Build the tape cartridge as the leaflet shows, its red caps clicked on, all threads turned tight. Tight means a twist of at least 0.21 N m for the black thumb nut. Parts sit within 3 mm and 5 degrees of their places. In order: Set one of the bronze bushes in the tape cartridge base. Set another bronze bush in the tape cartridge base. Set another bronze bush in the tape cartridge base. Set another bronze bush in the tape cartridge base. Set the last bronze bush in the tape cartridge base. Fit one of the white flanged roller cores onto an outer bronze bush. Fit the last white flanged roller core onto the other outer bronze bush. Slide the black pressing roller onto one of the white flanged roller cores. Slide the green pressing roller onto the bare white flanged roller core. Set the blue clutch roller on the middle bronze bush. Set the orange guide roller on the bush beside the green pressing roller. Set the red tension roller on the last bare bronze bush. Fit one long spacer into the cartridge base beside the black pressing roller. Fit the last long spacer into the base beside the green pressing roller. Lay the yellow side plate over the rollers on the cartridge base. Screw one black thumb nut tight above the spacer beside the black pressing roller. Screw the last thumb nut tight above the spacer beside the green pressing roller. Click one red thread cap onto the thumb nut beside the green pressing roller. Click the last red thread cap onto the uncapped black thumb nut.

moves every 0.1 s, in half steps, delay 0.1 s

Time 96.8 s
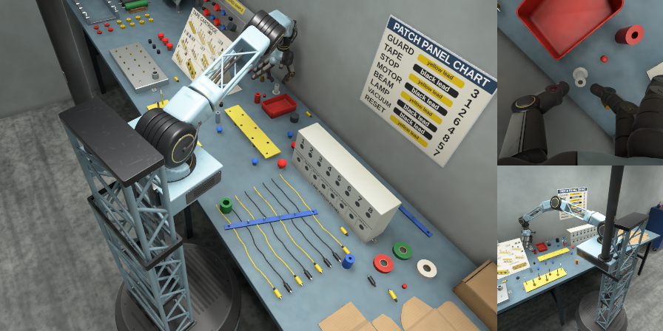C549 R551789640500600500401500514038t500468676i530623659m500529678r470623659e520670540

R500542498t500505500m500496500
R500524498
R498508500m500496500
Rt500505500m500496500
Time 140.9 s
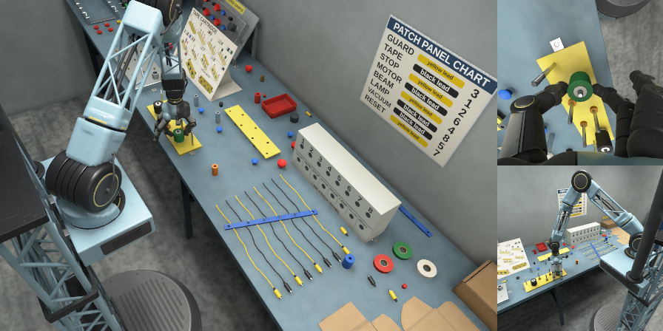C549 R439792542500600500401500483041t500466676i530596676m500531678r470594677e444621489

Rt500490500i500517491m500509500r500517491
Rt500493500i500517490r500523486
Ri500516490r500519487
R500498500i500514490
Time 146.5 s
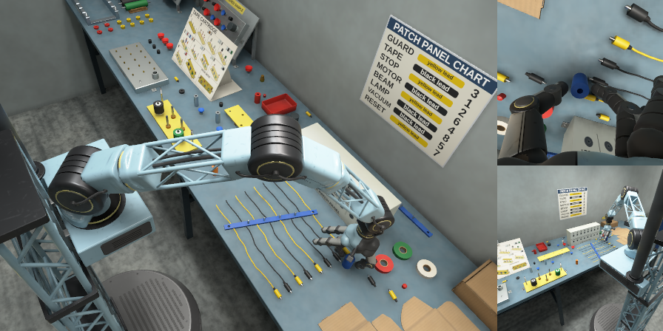C549 R603797401500600500421500561042t500466676i530624657m500531678r470625656e520649388

Rt500504500m500495500
R500500500t500504500m500495500
Rt500504500m500495500
Rt500504500m500496500
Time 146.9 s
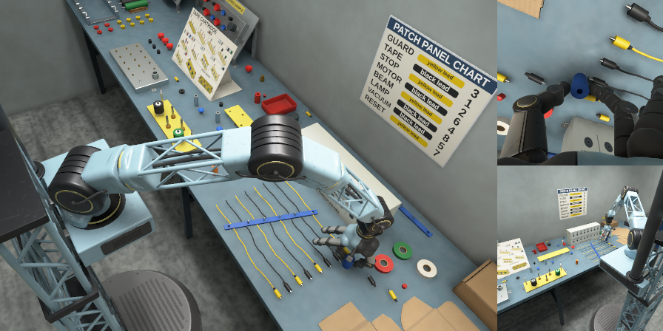C549 R603797401500600500421500561032t500470676i530624657m500526678r470625656e520649388

Rt500501500m500501500
R500492500t500502499i500499501m500495498r500498502
R500484500t500506498i500494505m500489496r500493506
R500470500t500509497i500493506m500484495
R498460500i500492506m500486496r500493506
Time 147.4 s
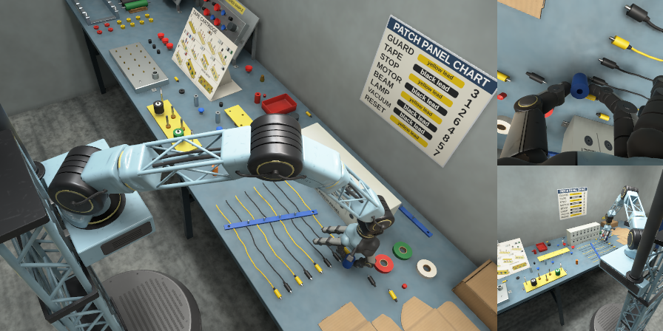C549 R603796401500600500421500561028t500472675i530623658m500524677r470623658e520648388

R500446500i500492506r500492506
R496436504i500492506r500492506
R469438527500496500500i500492505r500492506
R441446553500490500500i500492505r500492505
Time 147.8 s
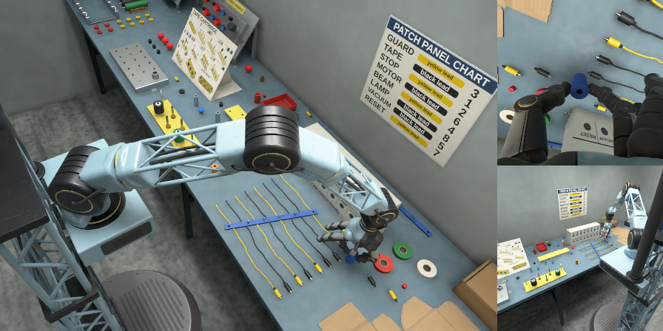C549 R603786401500600500421500561026t500473675i530614666m500523678r470614666e517641387

R417462576500486500500i500492505r500492505
R406476584500486502500i500492505
R402486584500486502500i500492505r500494503
R402486586500486502500i500492504
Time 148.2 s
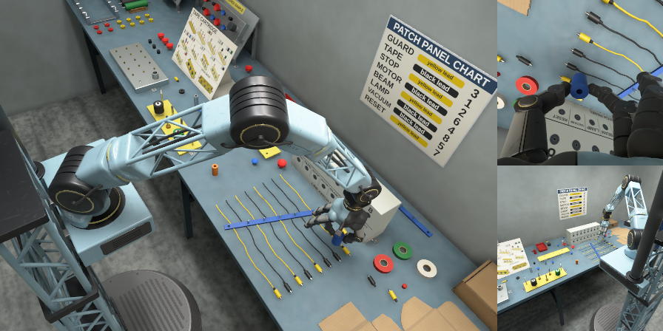C549 R591778413501600500417501556026t500473675i530605671m500523678r470606671e509627393

R400484586500484502500i500494503r500495502
R400486588500484502500r500495502e461454553
R402488586500484502500
R402488588500486502500i500498501r500496502
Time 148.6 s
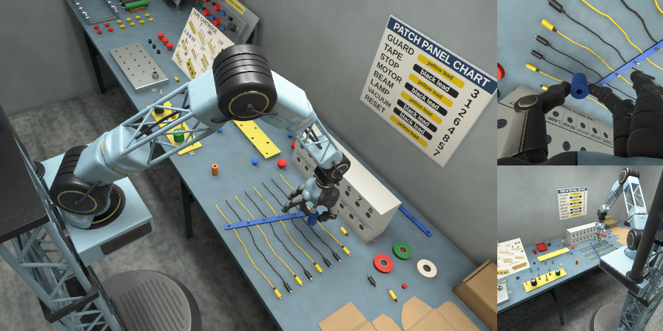C549 R570775431500600500412501547026t500473675i530597675m500523678r470599674e501616403

R402486586500486502500
R400486586500486500500
R400488586500484500500
R400488588500484502500
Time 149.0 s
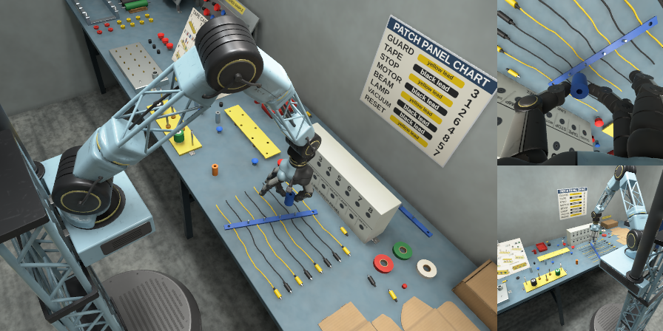C549 R548772451501600499407501536026t500473675i530595676m500523678r470595676e493609414

R402488586500486502500
R402490586500486502500
R400490586500484502500e457482555
R400490586502484502500e455484555
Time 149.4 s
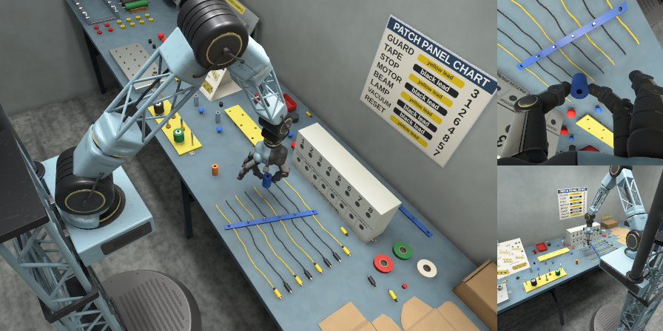C549 R528770469500600499403501526026t500473675i530595676m500523678r470595676e484604426

R402490586502486502500e455486553
R402488586500486500500e457488551
R402490586500484500500e457492551
R400490586500484502500
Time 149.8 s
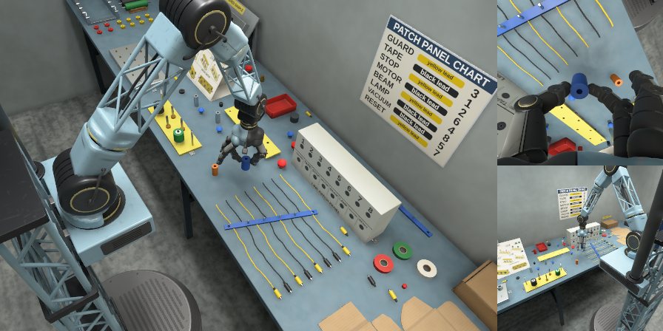C549 R508768488500600499401500515026t500473675i530595676m500523678r470595676e474601438

R400490586500486502500
R402490586500486502500
R400492586502484500500
R400492586502484500500
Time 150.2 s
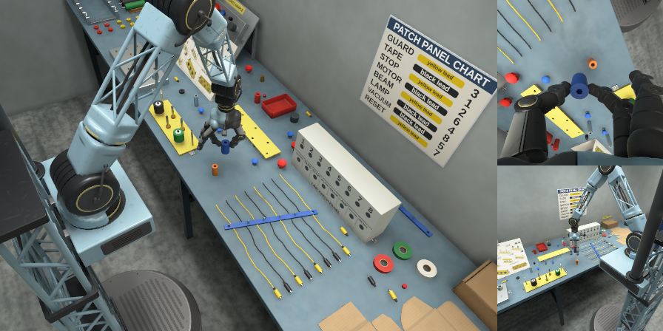C549 R488766506500600499400500505026t500473675i530595676m500523678r470595676e466600448

R400490586500486500500
R402492586500486502500
R402494588502484502500
R400496586502484502500
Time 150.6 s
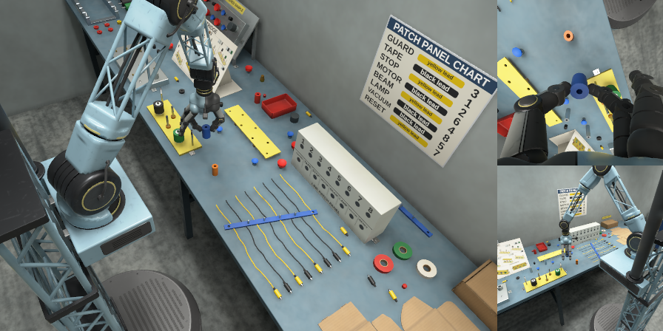C549 R470764522500600499400500495026t500473675i530595676m500523678r470595676e457601459

R400504584500486500500e455520561
R402514584500486500500e453528567
R402526584502486500500e459538569
R406530582502486500500e463544567
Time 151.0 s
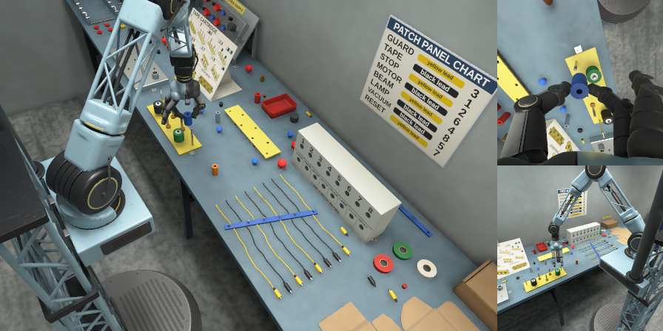C549 R450765540500600499401500485026t500473675i530595676m500523678r470595676e449605472

R413530576502486500500e463546565
R421530569502488500500
R437526553502490500500
R455520537500492502500
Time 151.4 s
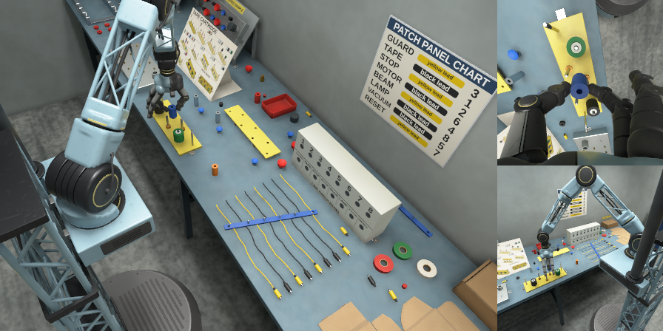C549 R432771557500600499403500475026t500473675i530595676m500523678r470595676e441615485

R478510520
R494504506
R500498500502500500500
hold
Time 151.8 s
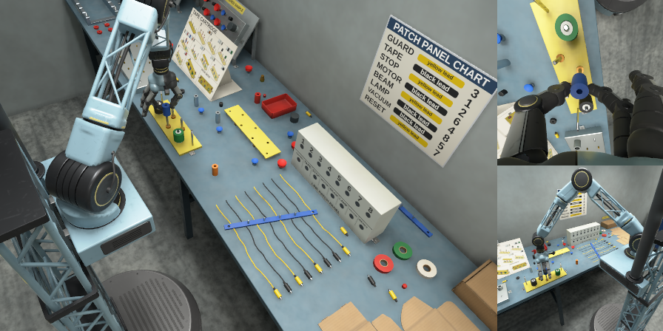C549 R424775564500600499404499471026t500473675i530595676m500523678r470595676e439619490

R500500500
R500506500502500500500
R498514498
R496518498502500498500
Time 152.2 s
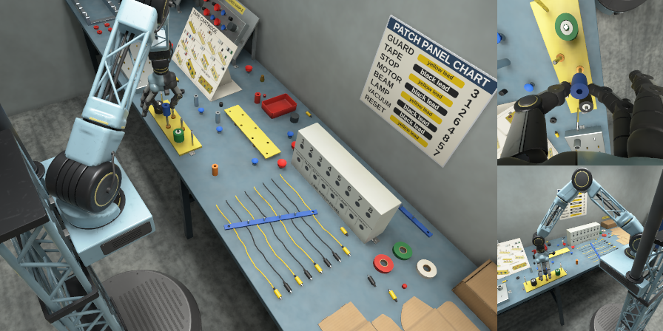C549 R424775564500600500404500470026t500473675i530595676m500523678r470595676e439619490

R498520498
R500522498
R502526498
R502536498
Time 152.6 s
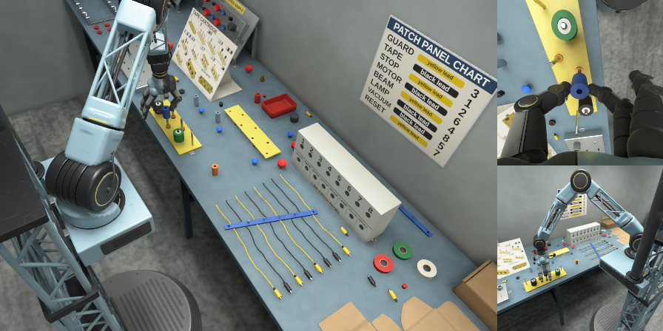C549 R423779564501600501404501471026t500473675i530595676m500523678r470595676e438621492

R500544498
R500548500
R500544500
R500530500
